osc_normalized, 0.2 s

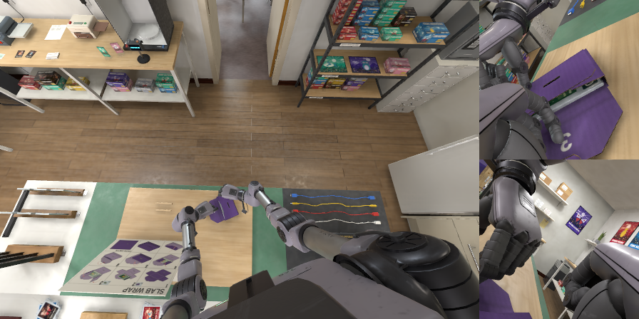R 366 46 53, 34 48 -81, 46 67 58, 6, tips 13 20 108, 22 42 64, 5 40 64, -11 38 59, -27 36 54. L 294 137 16, 1 -5 -100, -22 97 -5, 10, tips 16 -28 109, 22 -64 110, 5 -44 74, -11 -40 66, -27 -38 60. Base. Camera 210 -19 1026, 31 -12 -94, -36 -93 0

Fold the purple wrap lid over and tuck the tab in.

[0.000, 0.000, 0.000, 0.000, 0.000, 0.000, 0.83, 0.000, 0.000, 0.000, 0.000, 0.000, 0.000, 0.000, 0.000, 0.000, 0.000, 0.000, 0.000, 0.000, 0.000, 0.000, 0.002, -0.003, 0.065, -0.051, -0.004, -0.023, 0.68, -0.004, 0.059, 0.009, 0.002, -0.044, 0.000, 0.000, 0.000, 0.000, 0.000, 0.000, 0.000, 0.000, 0.000, 0.000, 0.000, 0.000, 0.000]
